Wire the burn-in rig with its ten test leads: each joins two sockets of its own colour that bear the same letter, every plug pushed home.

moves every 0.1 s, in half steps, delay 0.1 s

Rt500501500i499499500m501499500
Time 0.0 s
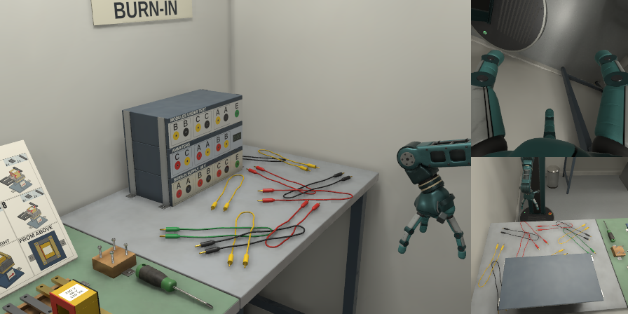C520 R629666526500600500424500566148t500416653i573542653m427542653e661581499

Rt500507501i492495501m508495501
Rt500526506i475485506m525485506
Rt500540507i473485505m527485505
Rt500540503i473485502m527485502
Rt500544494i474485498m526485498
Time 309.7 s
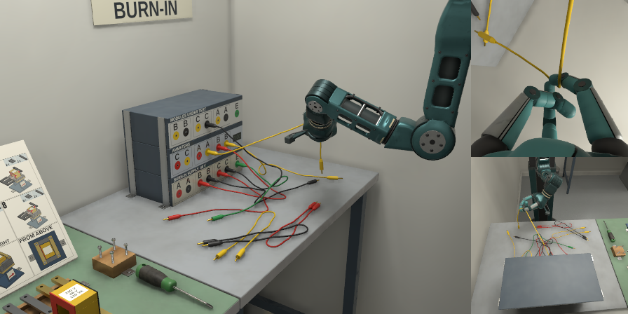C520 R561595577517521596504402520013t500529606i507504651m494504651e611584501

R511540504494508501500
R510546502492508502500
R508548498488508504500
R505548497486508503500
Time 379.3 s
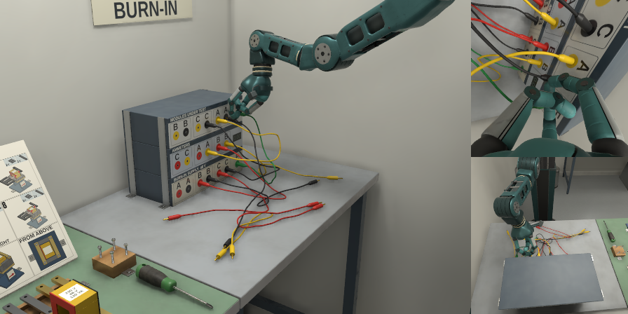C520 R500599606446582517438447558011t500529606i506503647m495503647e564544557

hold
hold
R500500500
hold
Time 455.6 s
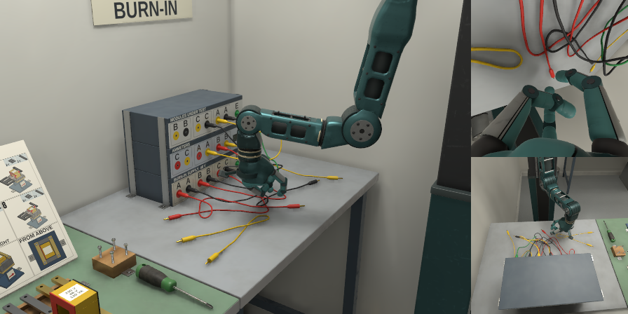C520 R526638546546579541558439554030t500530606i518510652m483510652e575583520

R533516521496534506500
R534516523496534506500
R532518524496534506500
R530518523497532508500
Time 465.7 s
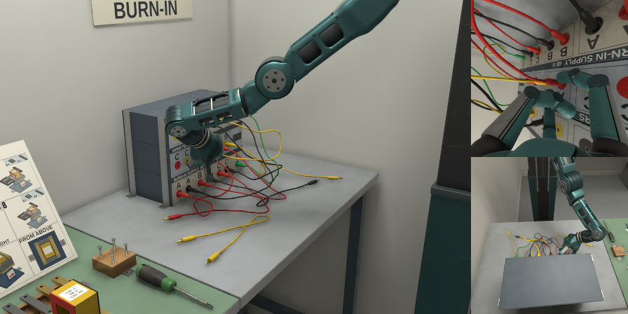C520 R479622576497559581408466521034t500529606i520512647m480512647e524554526

Ri497498504m503498504
Ri496498503
Rm503498501
hold
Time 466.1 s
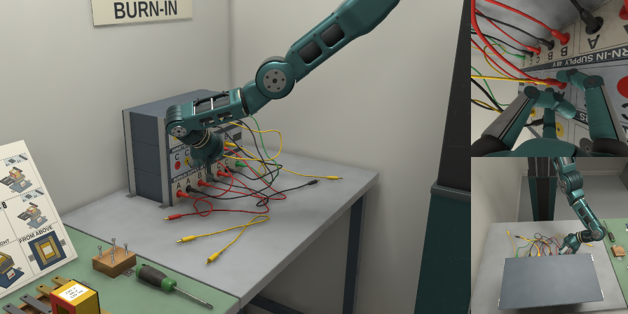C520 R479622576497559581408466521032t500530606i519511652m481511652e524554526

hold
hold
R506502499503492505500
R514504497507484510500
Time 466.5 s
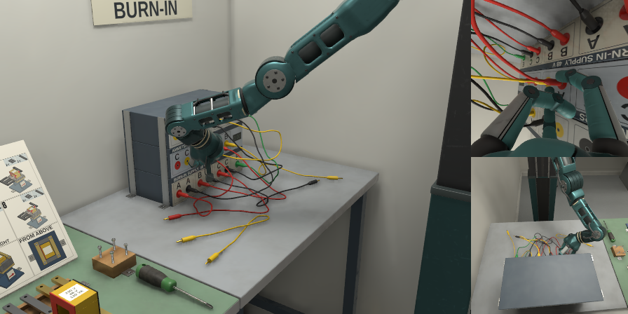C520 R479622576496558581408466520030t500530606i518510652m483510652e524554526

R521504496510482511500
R518502496509482513500
R512502496506488508500
hold
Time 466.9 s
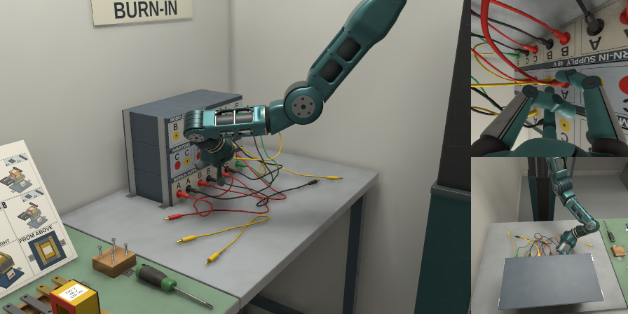C520 R482623576482553583410458507030t500530606i517510652m483510652e540569523

hold
R498502501500500500500
hold
Ri484491495m516491495
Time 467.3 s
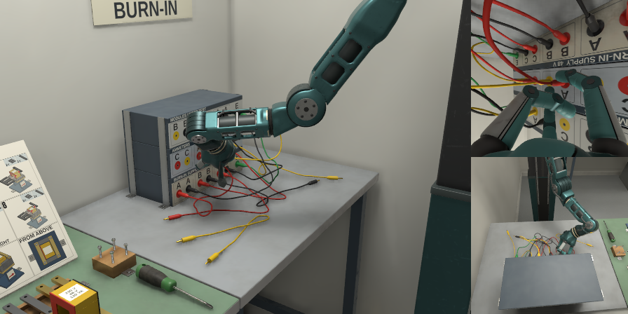C520 R482623576480552583410457505030t500530606i517510652m483510652e542570522

Ri478488487m521488487
Ri479488486m521488486
Ri479488484m521488484
Ri479488484m521488484
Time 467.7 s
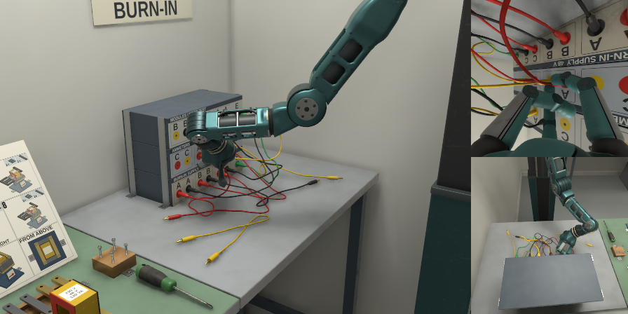C520 R483623576480552583410457505018t500530606i509505649m491505649e542570522

hold
hold
hold
hold
hold
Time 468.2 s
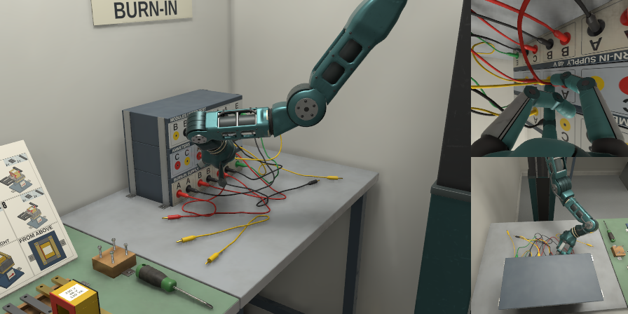C520 R483623576480552583410457505018t500529606i509505649m491505649e542570522

R492498506
R482496513
R477494516
R475494517
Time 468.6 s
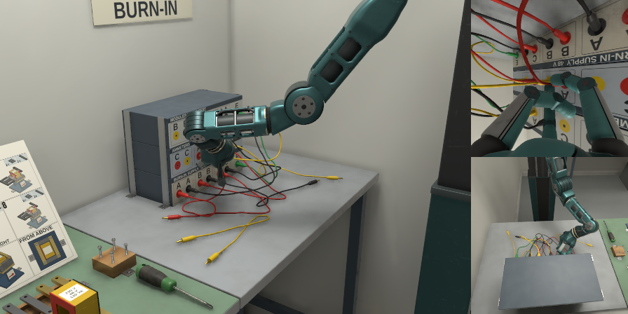C520 R482623577480552583410458505017t500530606i509505649m491505649e541569523

R477496516
hold
R479494515
hold
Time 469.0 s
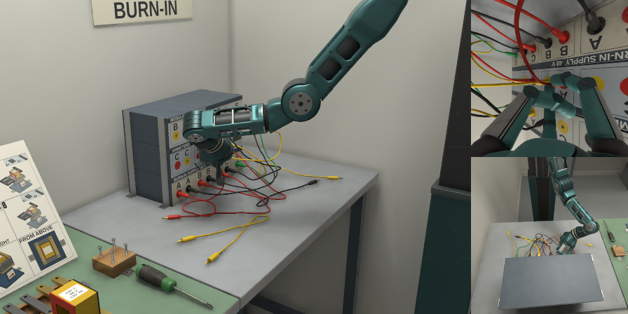C520 R481623577481553583409458506017t500530606i509505649m491505649e538567523

hold
hold
R485496510
R491498504
R496498502
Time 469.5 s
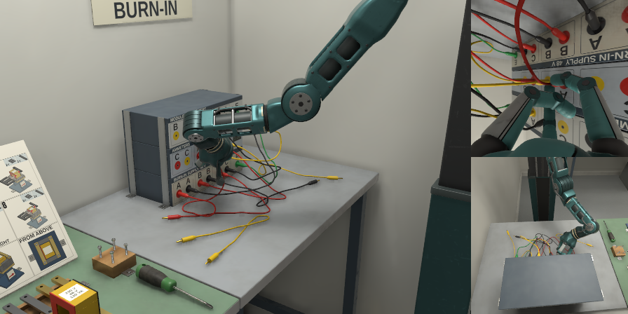C520 R481623577481553583409458505017t500530606i509505649m491505649e539568523

R499500498
hold
hold
Ri496498495m504498495
